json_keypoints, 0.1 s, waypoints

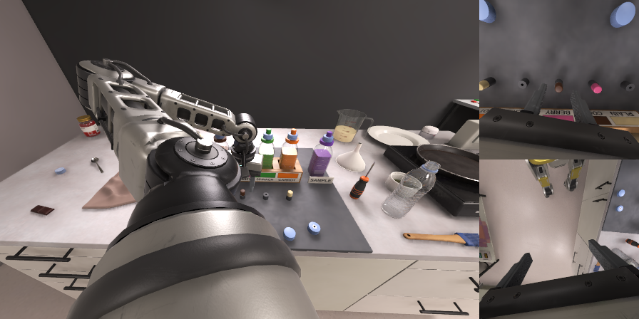R 340 -72 380, 0 0 -100, 0 100 0, 110. L 181 449 67, 0 0 -100, -87 49 0, 47. Base. Head 74 37. Camera 64 84 463, 22 77 -60, 96 -28 0
{"right": {"points": [340.0, -71.6, 500.3, 340.0, -136.6, 380.3, 340.1, -6.6, 380.4]}, "left": {"points": [181.7, 449.0, 186.6, 152.0, 466.0, 66.7, 210.6, 432.8, 66.5]}, "base": [0.0, 0.0, 0.000], "head": [1.287, 0.642]}

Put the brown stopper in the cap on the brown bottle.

{"right": {"points": [340.0, -71.6, 500.4, 340.0, -136.5, 380.3, 340.0, -6.5, 380.4]}, "left": {"points": [181.4, 448.8, 170.1, 152.3, 466.2, 50.2, 210.6, 432.4, 50.0]}, "base": [-0.3, -0.1, 0.000], "head": [1.285, 0.642]}
